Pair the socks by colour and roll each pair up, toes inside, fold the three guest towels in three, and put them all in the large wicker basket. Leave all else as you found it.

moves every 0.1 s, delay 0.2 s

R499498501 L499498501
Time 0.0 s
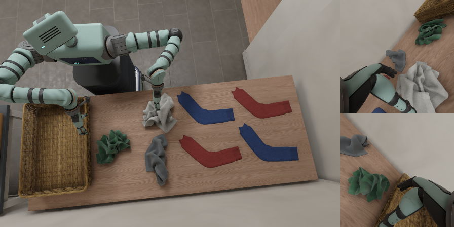C578 R387741289500600500505500400081t513490603i518589604m503590605e311683319 L480757324500600500495500600081t513510603i518411604m503410605e505734414

hold
L500499498499500501500
L500501494499499503500e501507494
R499499501 L501502489499499504500e501509487
L502504484499499506500e502512486
L502505479498499508500e501514481
L501508474498499508500e501517477
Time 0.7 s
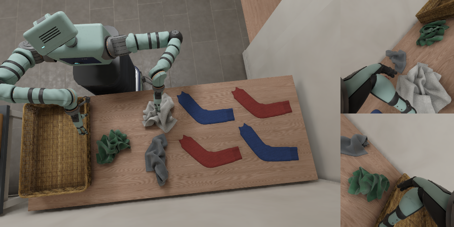C578 R387741289500600500505500400081t513490603i518589604m503590605e312683319 L481758320495600499494501600081t513510603i518411604m503410605e505738410

L499508470499499509500e500516471
L496510466499499509500e499518466
L492510461499500509500e497517461
L489511457499501508500e495514457
L486509454500502507500e493509453
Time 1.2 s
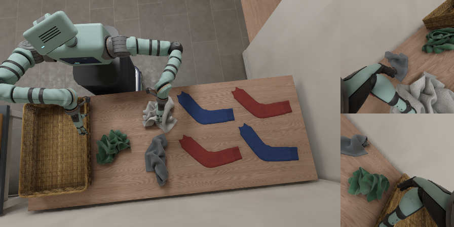C578 R387742289500600500505500400081t513490603i518589604m503590605e312683319 L480764303478597497493501600081t513510603i518411604m503410605e505747393

L483507453500502505500e491505451
L480505452500502502500e489500450
L479503453501503500500e487494450
L479499455501504498500e485489452
L480496459500503495500e484484455
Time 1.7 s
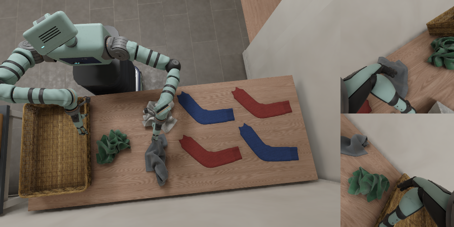C578 R387741289500600500505500400081t513490603i518589604m503590605e312683319 L472769277469595501497498600081t513510603i518411604m503410605e500747366

L483493463500503492500e483480459
L487488466499502491500e482477462
L491484469498501490500e483474468
L495482474498501490500e483475472
L499480478498500490500e484476478
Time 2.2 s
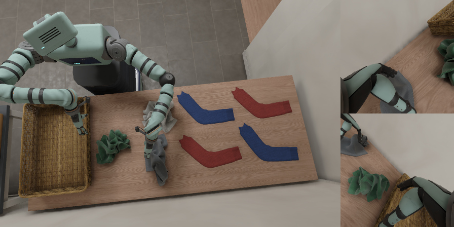C578 R387741289500600500505500400081t513490603i518589604m503590605e312683319 L464767255480598504502496600081t513510603i518411604m503410605e492735345

L502479482498499491500e486477482
L502481486498499492500e488481487
L502484490498499494500e490486490
L502486494498500496500e493490493
L501492497498500497500e495495495
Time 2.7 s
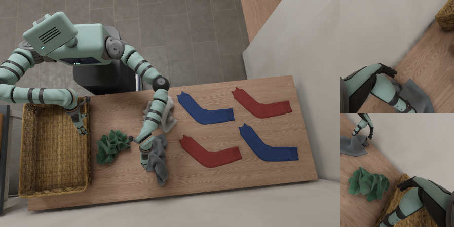C578 R387741289500600500505500400081t513490603i518589604m503590605e312683319 L465757244497600502501499600081t513510603i518411604m503410605e485723337

hold
hold
L499498502
hold
hold
